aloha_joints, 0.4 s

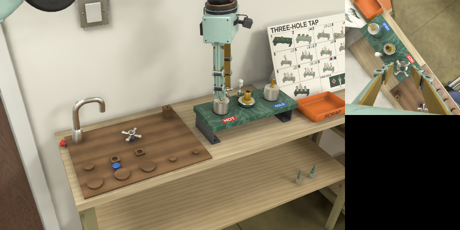R joints -13 74 29 -6 74 -121, 1135 217 169, 8 -8 -99, -71 -71 0, 66. Torso joints 212. Camera 588 -576 720, 35 74 -57, 91 -42 1
[-0.222, 1.293, 0.505, -0.098, 1.286, -2.108, 0.38, 0.212]

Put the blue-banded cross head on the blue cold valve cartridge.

[-0.222, 1.193, 0.655, -0.061, 1.259, -2.116, 0.48, 0.212]
